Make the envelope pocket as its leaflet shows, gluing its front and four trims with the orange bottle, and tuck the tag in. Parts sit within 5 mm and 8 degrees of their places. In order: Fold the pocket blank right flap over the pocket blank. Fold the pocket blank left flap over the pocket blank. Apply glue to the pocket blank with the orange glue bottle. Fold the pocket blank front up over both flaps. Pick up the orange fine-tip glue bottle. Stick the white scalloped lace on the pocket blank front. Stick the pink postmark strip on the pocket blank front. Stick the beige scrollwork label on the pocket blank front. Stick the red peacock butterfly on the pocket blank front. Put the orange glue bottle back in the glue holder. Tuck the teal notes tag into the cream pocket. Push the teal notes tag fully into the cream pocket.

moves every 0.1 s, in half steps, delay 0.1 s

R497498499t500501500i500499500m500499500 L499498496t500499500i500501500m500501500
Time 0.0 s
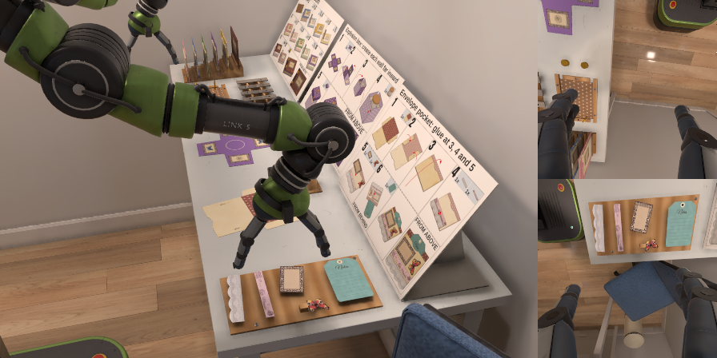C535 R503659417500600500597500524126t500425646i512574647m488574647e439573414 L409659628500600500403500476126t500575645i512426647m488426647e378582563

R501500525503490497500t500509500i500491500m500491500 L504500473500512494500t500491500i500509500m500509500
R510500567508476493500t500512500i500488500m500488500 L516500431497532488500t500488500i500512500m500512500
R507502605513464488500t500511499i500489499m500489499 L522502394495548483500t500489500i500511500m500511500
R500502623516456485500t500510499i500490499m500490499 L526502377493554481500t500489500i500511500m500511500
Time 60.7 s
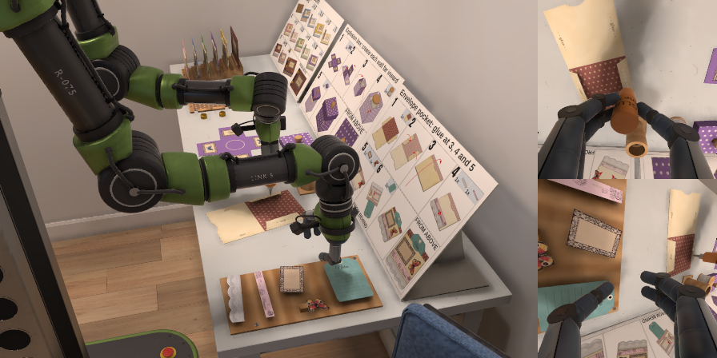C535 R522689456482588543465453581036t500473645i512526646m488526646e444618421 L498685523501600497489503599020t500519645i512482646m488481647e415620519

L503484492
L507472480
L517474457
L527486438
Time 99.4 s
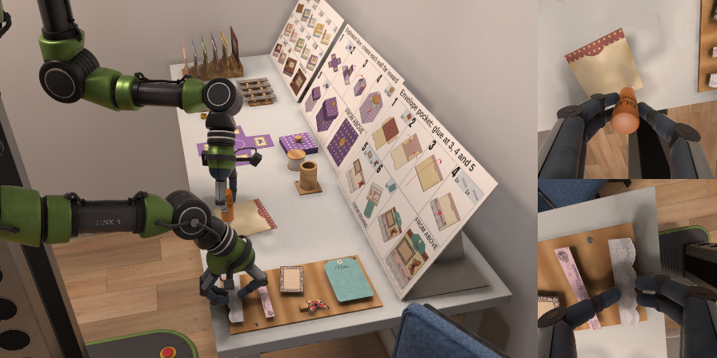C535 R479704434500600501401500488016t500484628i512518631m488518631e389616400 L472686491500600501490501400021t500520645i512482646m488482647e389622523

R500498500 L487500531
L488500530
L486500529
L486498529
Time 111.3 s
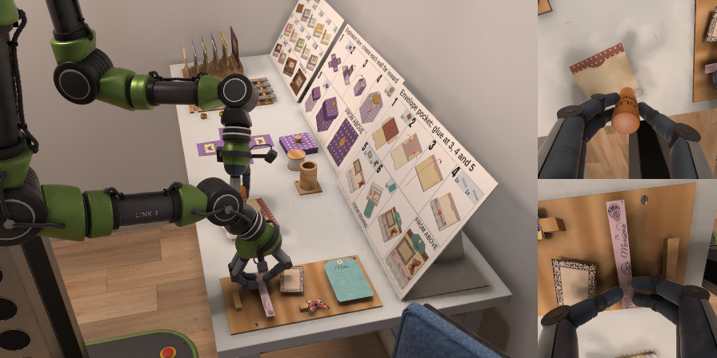C535 R492704444500600500402500479008t500487629i512512631m488512631e402620405 L480685489499600502490502400021t500520645i512482646m488482646e398622521

Rt500501499i500499499m500499499 L497508503
Rt500502499i500498499m500498499 L494500511500500500500
L488500520
L487498527
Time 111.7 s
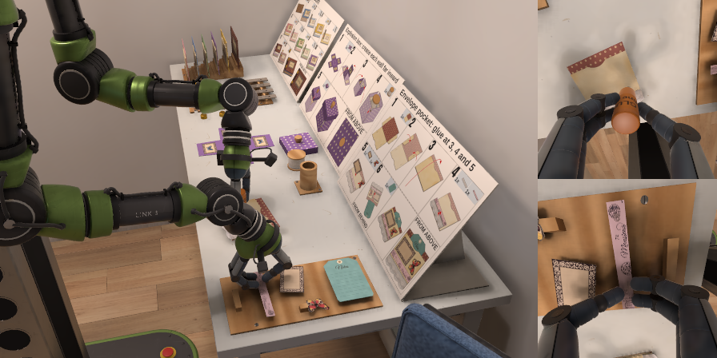C535 R492704444500600500402500479006t500488628i512511630m488512630e402620405 L480686491499600502491502400021t500520645i512482646m488482646e397622521

L486498529
L487498531
R498498501 L486500529
L487500531
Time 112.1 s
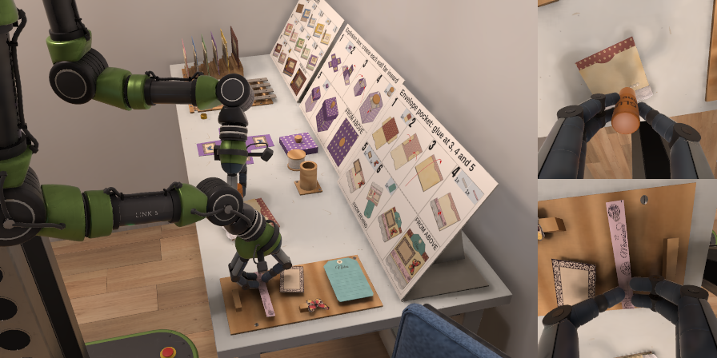C535 R492704444500600500402500479006t500488628i512511630m488511630e402620405 L478686496499600502491502400021t500520645i512482646m488482646e395622521

L486498529
R497496499 L486498529
R497494499 L486498529
R497488499 L487500531
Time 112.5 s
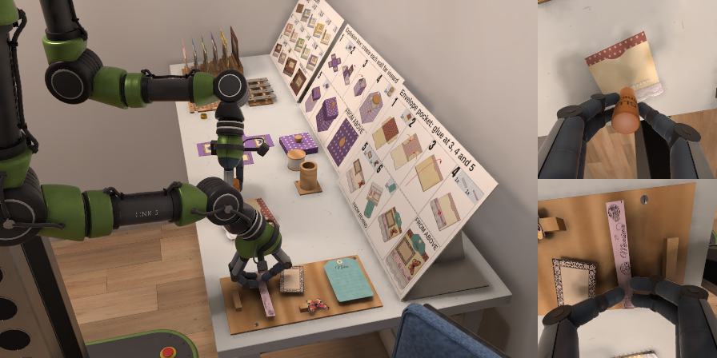C535 R492704444500600500402500479006t500488628i512511630m488511630e402620405 L476686501499600502491502400021t500520645i512482646m488482646e392622522

R498480501 L487498531
R498466501 L486498529
R500458500 L485498527
R497466499 L488500520
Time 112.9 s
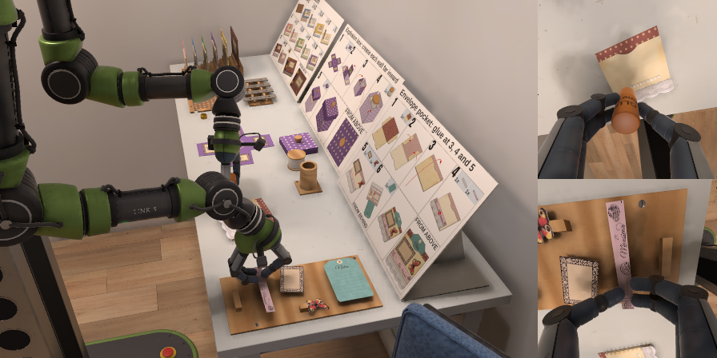C535 R492699445500600500402500479006t500488628i512511630m488511630e400619404 L473686506499600502491502400021t500520645i512482646m488482646e390622521

L493496509
L499484503
R500498500 L500470500t500487496
L500474500
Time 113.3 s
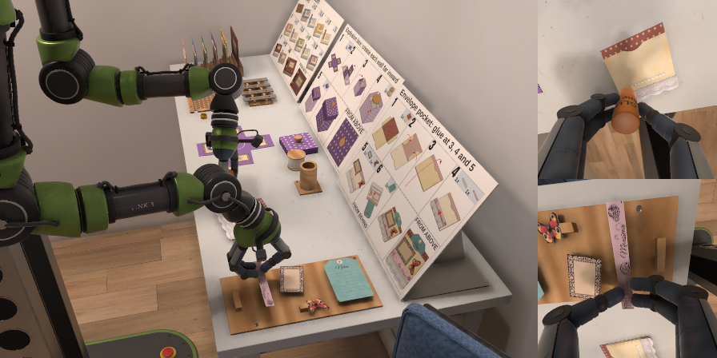C535 R492697444500600500402500479006t500488628i512511630m488511630e400619404 L473684508499600502491502400021t500520645i512482646m488482646e389622521

hold
hold
hold
R489474537499496498500 L530472505
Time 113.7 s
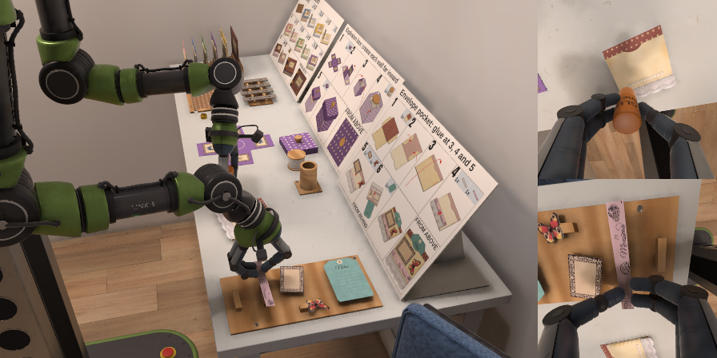C535 R492697444500600500402500479005t500488628i512511630m488511630e400619404 L473683508499600502491502400021t500521645i512482646m488483646e389622521

R478452574499494498500 L562446510
R469444605500490500500 L589426512
R464456615500490500500 L592424515
R463474623501490502500 L592424515
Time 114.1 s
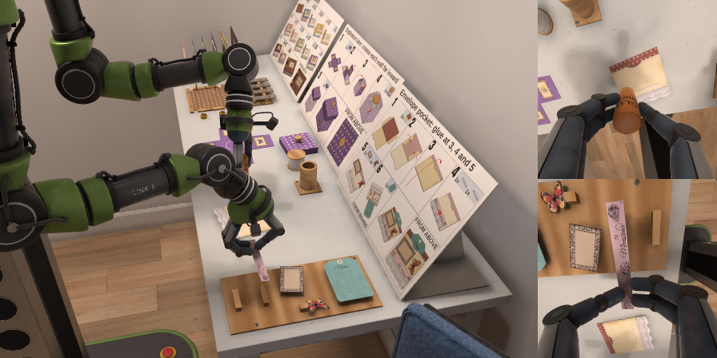C535 R488689459501600499403501474005t500489628i512511630m488511630e404620401 L486672510499600502491502400021t500521645i512482646m488483646e402622522

R462490625501490502500 L586428515
R462502627501490502500 L559448509
R462512625500490500500 L527472504
R461526623502490499500
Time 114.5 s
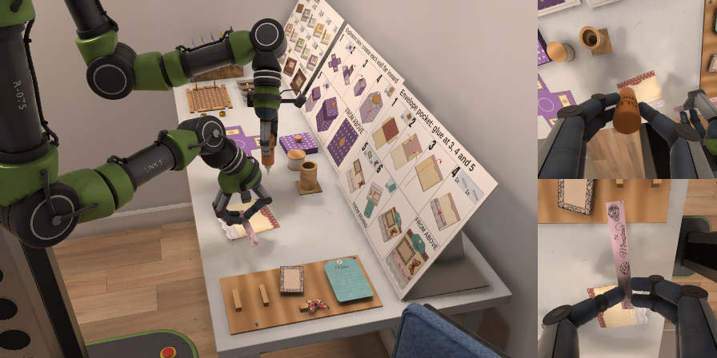C535 R481689481500600499405500469005t500489628i512511630m488511630e415622407 L498663512498600502491502400021t500521645i512482646m488483646e415620523

R461540619503490501500
R465556611503490501500
R470564598501492502500
R479548566 Lt500485495i500512496
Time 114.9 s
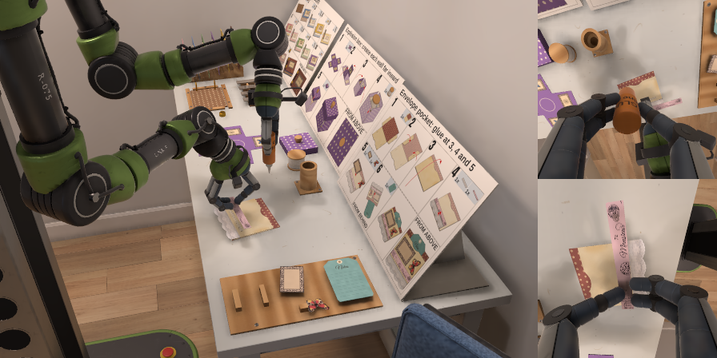C535 R475698501500600499407500463005t500489628i512511630m488511630e422622419 L497662512499600502491502400021t500521645i512482646m488483646e415620523

R489524532
R496506506502498499500 L499498498
hold
hold
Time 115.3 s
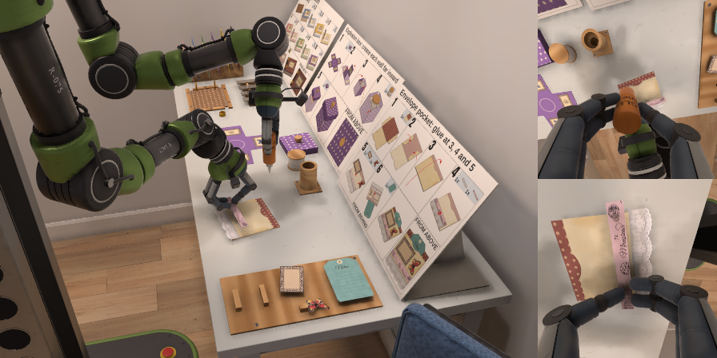C535 R474701505500600499408500462005t500489628i512511630m488511630e424621423 L498662512499600502491502400021t500520645i512482646m488483646e415620523

hold
hold
R498512501
R498526501501502502500
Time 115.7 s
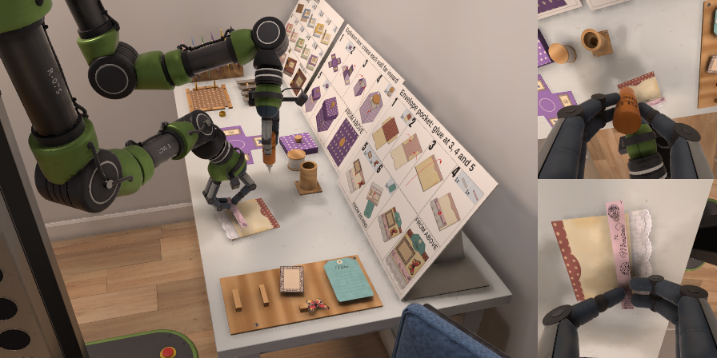C535 R474701505500600500408500462005t500489628i512511630m488511630e424621423 L498662512499600502491502400021t500520645i512482646m488483646e415620523

R498530501
R497526499
R497518499
R497514499
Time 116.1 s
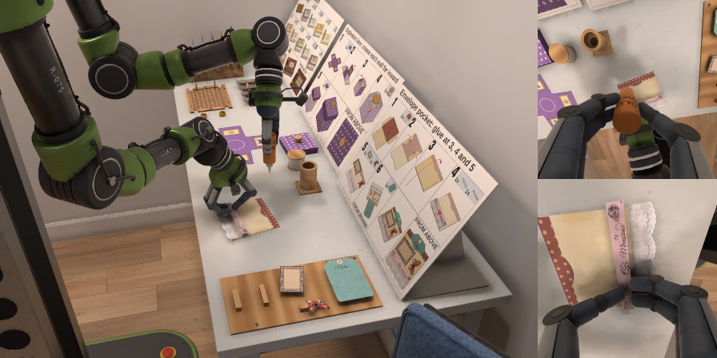C535 R474706506499600500407499463005t500489628i512511630m488511630e424621425 L498662512499600502491502400021t500520645i512482646m488483646e415620523

hold
hold
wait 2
R499498498t500499500i500501500
Rt500498501i500502501m500502501
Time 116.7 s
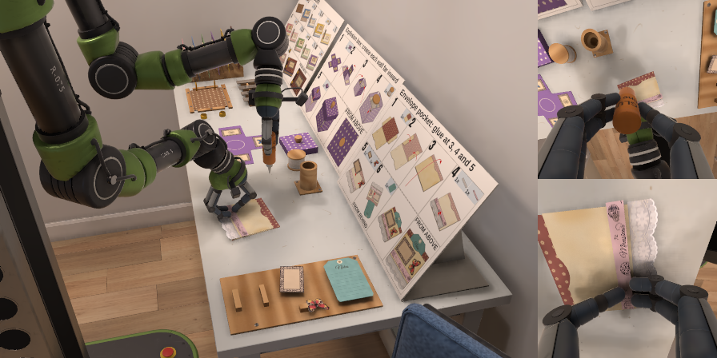C535 R473707506499600500407500463005t500488628i512511630m488511630e425621425 L498662512499600502491502400021t500520645i512482646m488483646e415620523

Rt500496501i500503501m500503501
hold
hold
hold
Rt500499501i500501500m500501500
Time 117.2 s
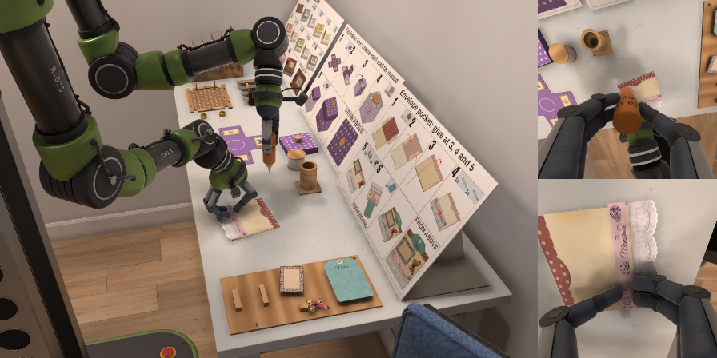C535 R474707506500600500407500463012t500485629i512514631m488514631e425621425 L498662512499600502491502400021t500520645i512482646m488483646e415620523

hold
Rt500499501
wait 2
Rt500494500i500504500m500504500
Rt500493500
Rt500493500
hold
R499498498
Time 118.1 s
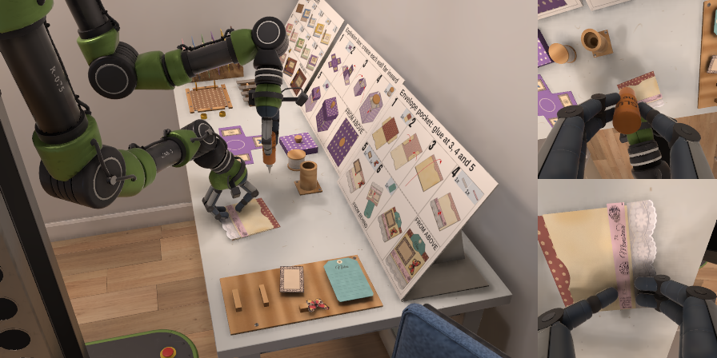C535 R474707506500600500407500463022t500479629i512517630m488517631e425621425 L498662512499600502491502400021t500520645i512482646m488483646e415620523

Rt500499501i500501500m500501500
Rt500500501
R497496499t500502500 Lm500513495
R499494498501500497500t500503500
R502486495502500495500
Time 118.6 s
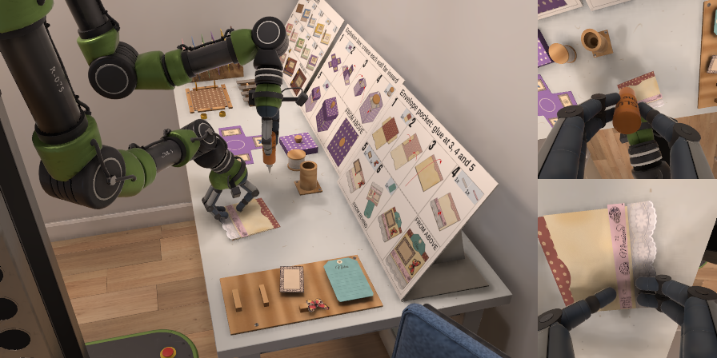C535 R474707505500600500407500463022t500479630i512518631m488518631e424621425 L498662512499600502491502400021t500520645i512482646m488483646e415620523

R512484487503500490500
R522488478505500485500
R528494474506500483500
R528502474506500483500
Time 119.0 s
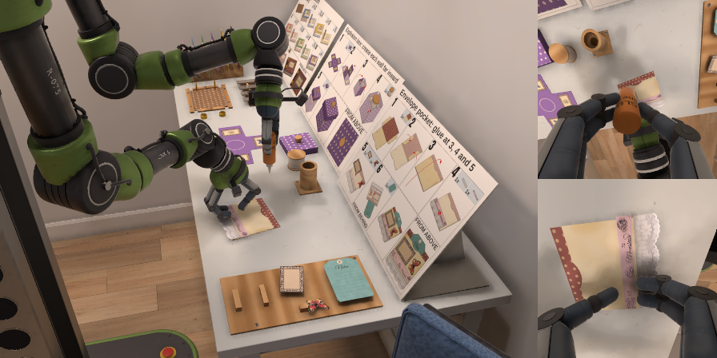C535 R477705503507600503408508463021t500480630i512518631m488518631e423622421 L498662512499600502491502400021t500520645i512482646m488483646e415620523

R520506481506500487500
R510512487
R502512495
hold
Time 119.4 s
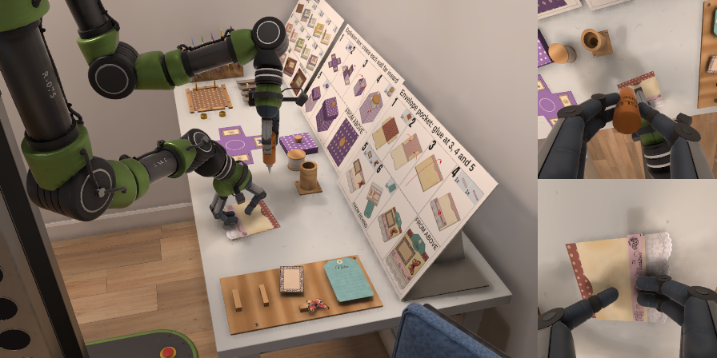C535 R480706500513599505408513463021t500481630i512518631m488518631e422622418 L498662512499600502491502400021t500520645i512482646m488483646e415620523

R498502501
hold
R497498499
R497492499
R493484505499500503500
R483474516497500510500
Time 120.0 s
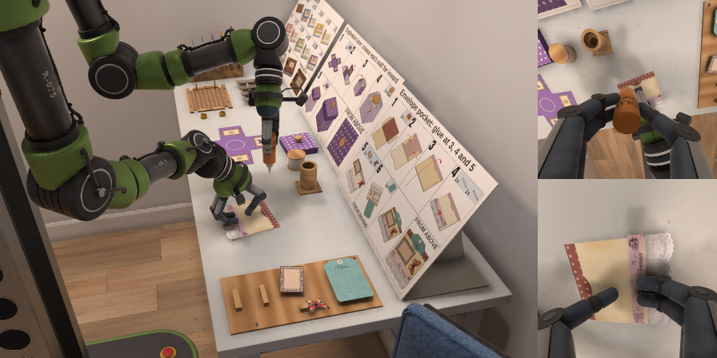C535 R480706500513599505408513463021t500481630i512518630m488518630e422622418 L498662512499600502491502400021t500520645i512482646m488483646e415620523

R472466526493500516500
R464464529493500520500
R469468525492500518500
R480480514
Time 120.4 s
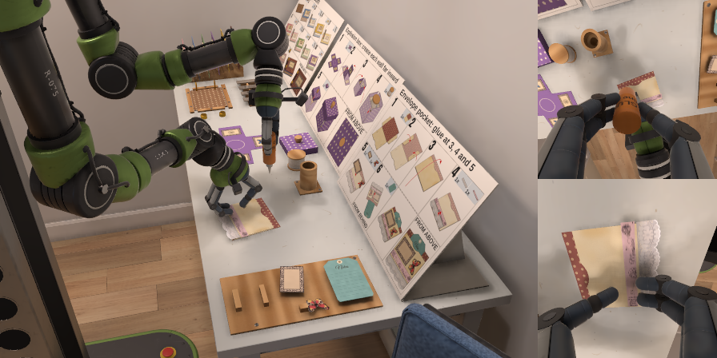C535 R475701504504600502407504463021t500481630i512518630m488518630e423621422 L498662512499600502491502400021t500520645i512482646m488483646e415620523

hold
R496498500
hold
hold
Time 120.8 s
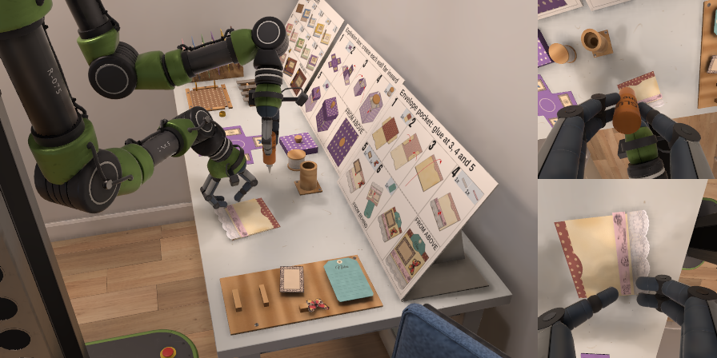C535 R473699506500600500407500463021t500481630i512518630m488518630e423621423 L498662512499600502491502400021t500520645i512482646m488483646e415620523

R497480460500504500500t500492500i500509500m500509500
R494460421500510500500t500487500i500513500m500513500 L494504500
R498448387500514500500 L471532503
R506448379500516500500 L446564504499500498500
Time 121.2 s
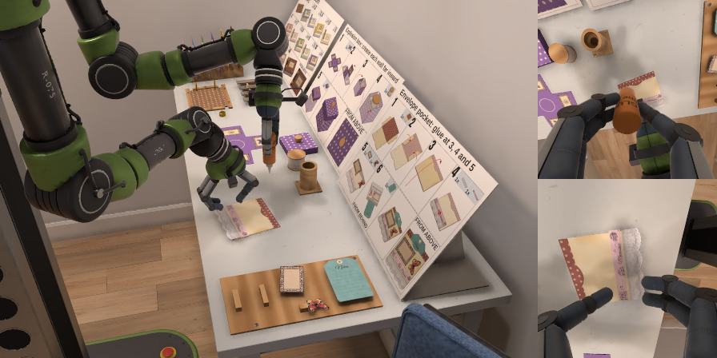C535 R473694495500600500406500467042t500470630i512529630m488529631e419622413 L497664512499600502491502400021t500520645i512482646m488483646e413620523

R518458379500518500500 L427588506
R530468380500520500500 L425590506499502498500
R543480382500522500500 L447564506499502498500
R555488383500522500500 L472532505
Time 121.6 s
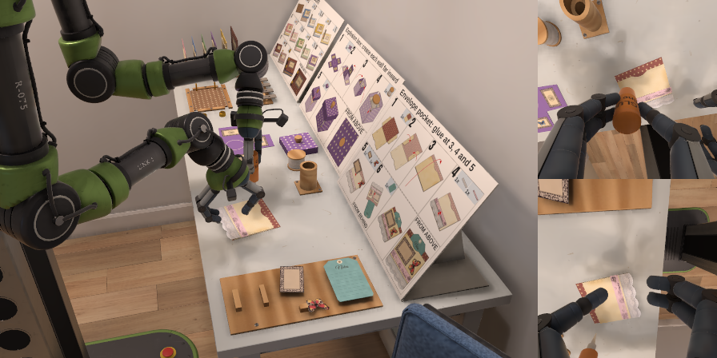C535 R478688474500600501402500478046t500468630i512531630m488531630e410621401 L485679513500600502490502401021t500520645i512482646m488483646e401622522

R565498388498522501500
R572508394497522499500 Lt500484494i500511496
R583520406497522499500
R590532419499522498500
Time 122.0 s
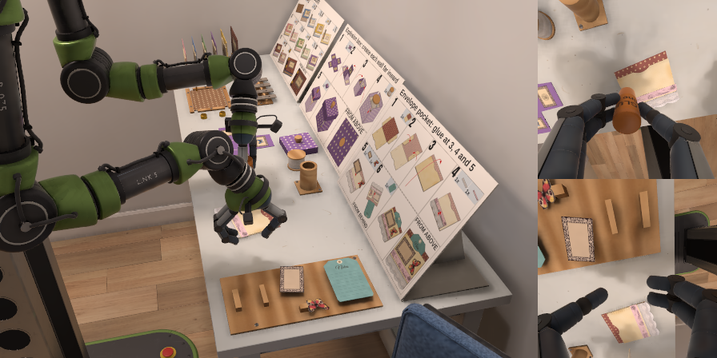C535 R491689455499600501400499491047t500468630i512531630m488531630e405620403 L484680513500600502490502401021t500520645i512482646m488483646e400622522

R598546437499520498500
R597552452499518498500
R571540472497512499500
hold
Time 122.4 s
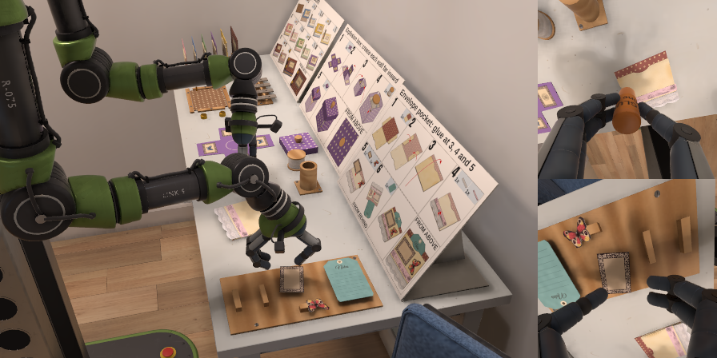C535 R507697446499600501400499502047t500468630i512531630m488531630e414622411 L484680513500600502490502401021t500520645i512482646m488483646e400622522

hold
hold
hold
hold
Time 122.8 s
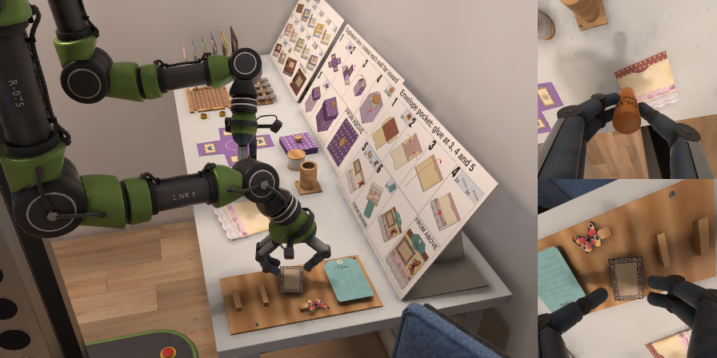C535 R508697446499600500400499503047t500468630i512531630m488531630e415622411 L484680513500600502490502401021t500520645i512482646m488483646e400622522

R500500500
hold
R501502502
hold
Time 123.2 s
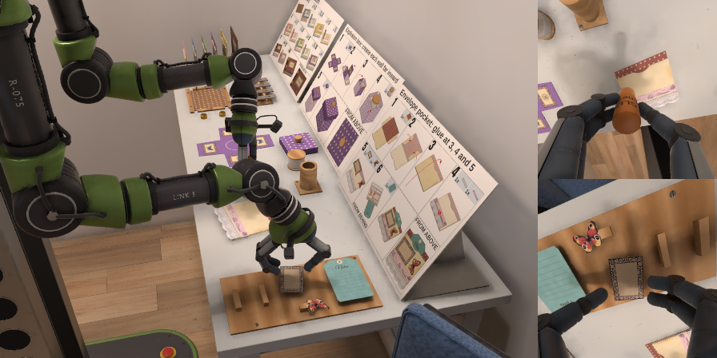C535 R509698446499600500400499503047t500468630i512531630m488531630e415622411 L484680513500600502490502401021t500520645i512482646m488483646e400622522

hold
hold
R496512500499502498500
R495524498
R493530499
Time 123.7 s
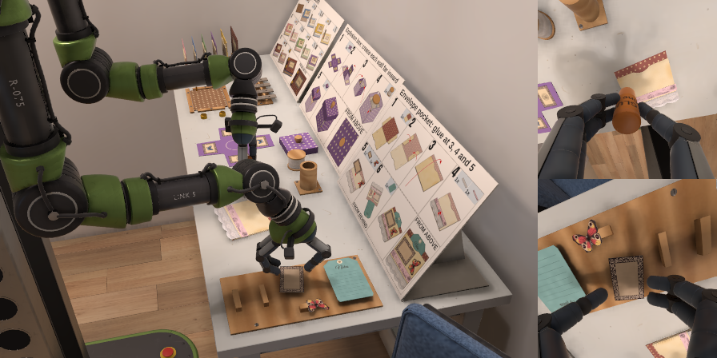C535 R509699446500600500400500503047t500468630i512531630m488531630e415622412 L484680513500600502490502401021t500520645i512482646m488483646e400622522

R496526500502502499500
R497520499
R499514498
hold
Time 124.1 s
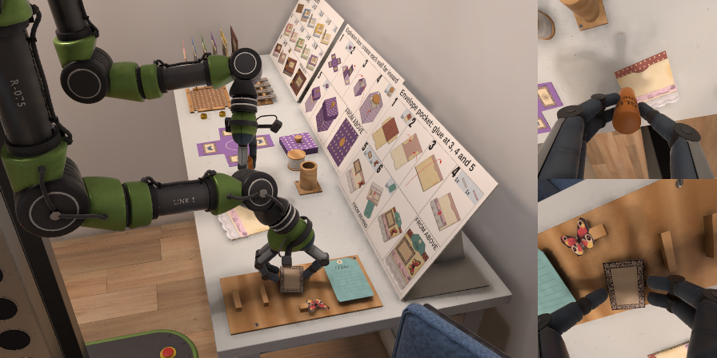C535 R508704446500600501400500505047t500468630i512531630m488531630e416622412 L484680513500600502490502401021t500520645i512482646m488483646e400622522

R498502501
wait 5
R497498499
hold
hold
R497498499t500505500i500495500m500495500 L499516498
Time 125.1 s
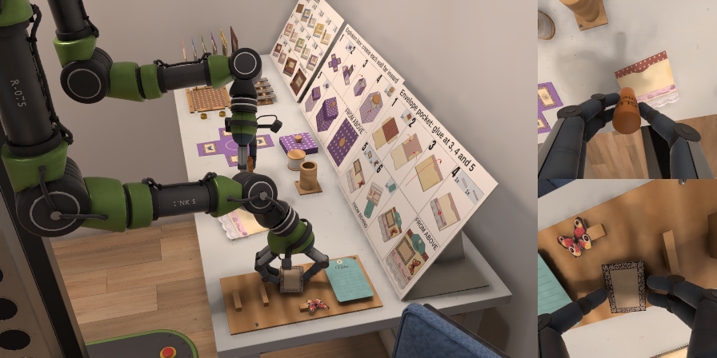C535 R508704446500600501400500505047t500468630i512531630m488531630e416622412 L484680513500600502490502401021t500520645i512482646m488483646e400622522

L501530497
Rt500505500i500495500m500495500 L501536497
Rt500505500i500495500m500495500 L499528498
Rt500502500i500498500m500498500 L500516500
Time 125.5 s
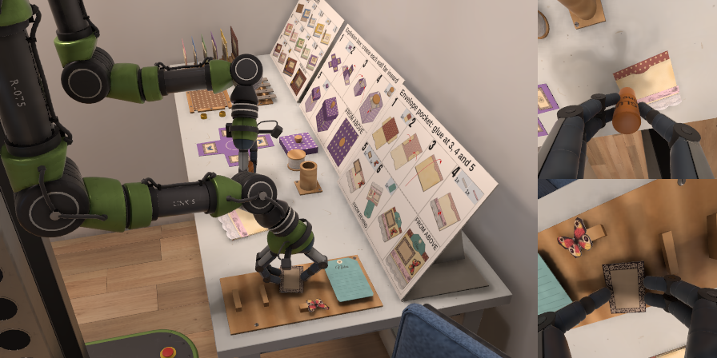C535 R508704446500600501400500505037t500473630i512527630m488526630e416622412 L484685513500600502490502401021t500520645i512482646m488483646e400622522

Rt500502499 L499508498
L504500488
Rt500503498i500498499m500498499 L506498478
Rt500503499 L510498470
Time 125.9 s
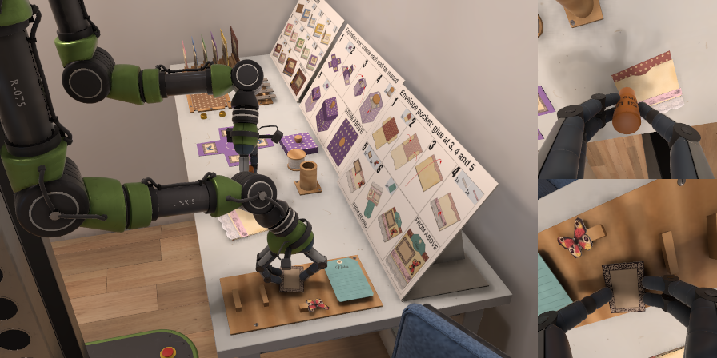C535 R508704446500600501400500505035t500473629i512526631m488526631e416622412 L485686512500600502490502401021t500520645i512482646m488483646e401622522

L511498468m500512496
L511498468
R498496501 L509498468
L503500471
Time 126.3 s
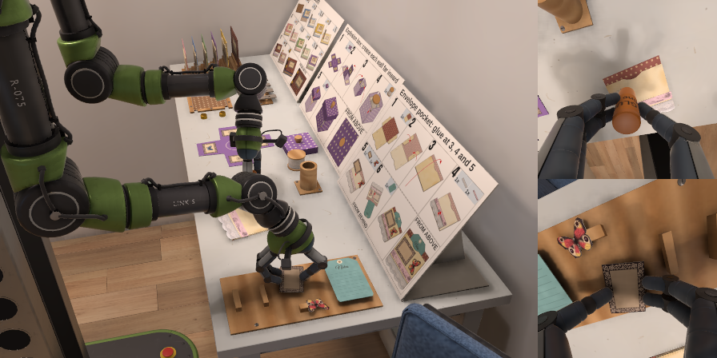C535 R508704446500600501400500505035t500473629i512526630m488526631e416622412 L487686506500600502490502401021t500520645i512482646m488482646e403622521

L495500472
L485498478
R497496499 L476498484
R497488499 L473498496
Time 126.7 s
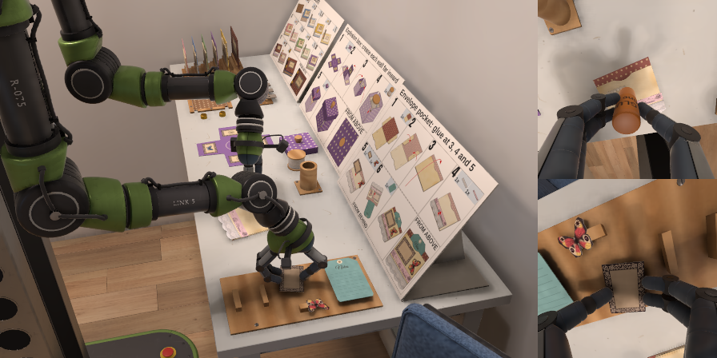C535 R508704446500600501400500505035t500473629i512526630m488526631e415622412 L486686502500600502490502401021t500520645i512482646m488482646e401622521

R497478499 L473500507
R500466500 L478498520
R500458500 L483498526
R498468501 L486498529
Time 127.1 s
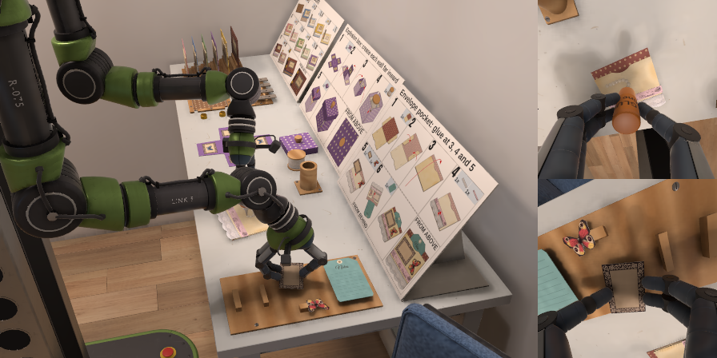C535 R508700446500600501400500505035t500473629i512526630m488526631e414622411 L482686503500600502490502401021t500520645i512482646m488482646e397622521

L487498531
R498494501 L485500532
L486500529
L488500520
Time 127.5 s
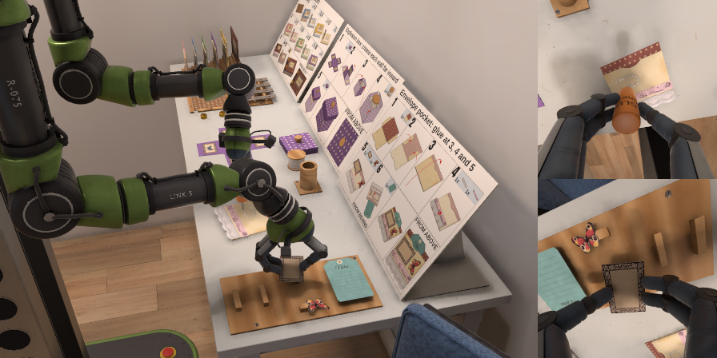C535 R508697446500600501400500505035t500474629i512525630m488526631e414622411 L480686509500600501490501401021t500520645i512482646m488482646e395622521

L494496511
L497482503
L500470500
L500472500
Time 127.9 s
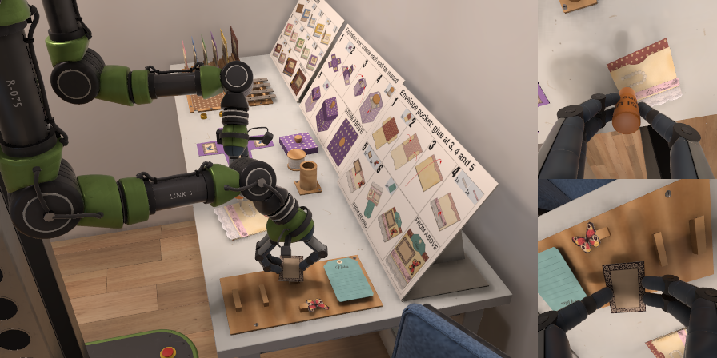C535 R508697446500600501400500505034t500474629i512525630m488525630e414622411 L479685511500600502490502401021t500520645i512482646m488482646e395622521

hold
hold
hold
R484476535499492498500 L522474523
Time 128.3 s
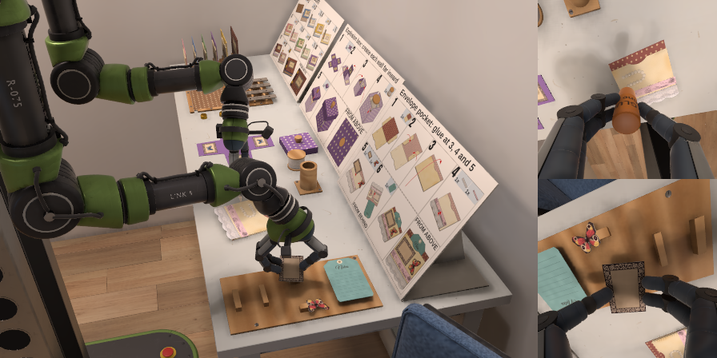C535 R508697446500600501400500505034t500474629i512525630m488525630e414622411 L479682511500600502490502401021t500520645i512482646m488482646e395622521

R471454572499484498500 L547450548
R458444605500478500500 L571442571
R454456617498476501500 L577456579
R452474623499476503500 L583484583
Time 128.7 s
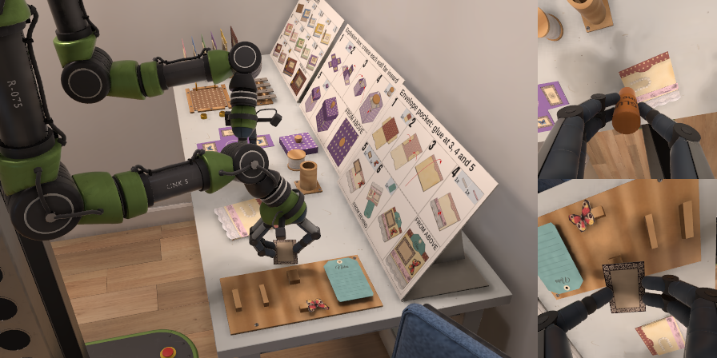C535 R503690458501600500400501495034t500474629i512525630m488525630e414622410 L487675519500600501490501401021t500520645i512482646m488482646e406621523

R450490623501474502500 L579504580
R448504624501474502500 L553510556
R450512623502474499500 L524504527
R449526621500476500500
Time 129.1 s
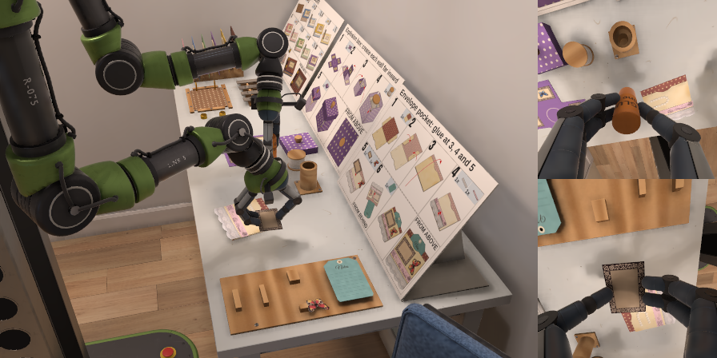C535 R494688480501600499402500480034t500474629i512525630m488525630e420622414 L500675532499600501490501401021t500520645i512482646m488482646e418619527

R452540616503476501500
R454556611501476502500
R459566598503478501500
R473550567
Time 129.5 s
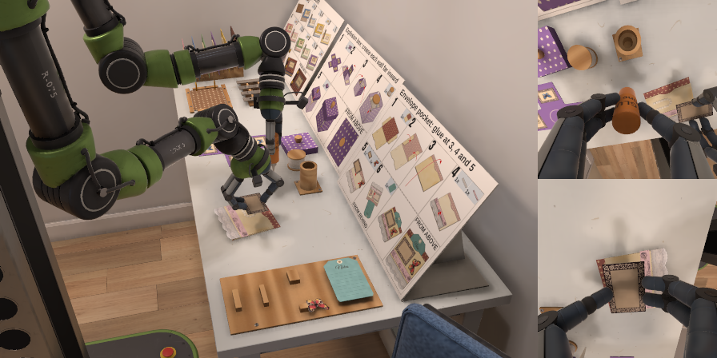C535 R486696500501600499406500466034t500474629i512525630m488525630e426621424 L499675532500600502490502401021t500520645i512482646m488482646e418619527

R487526531503494501500
L499498498
hold
hold
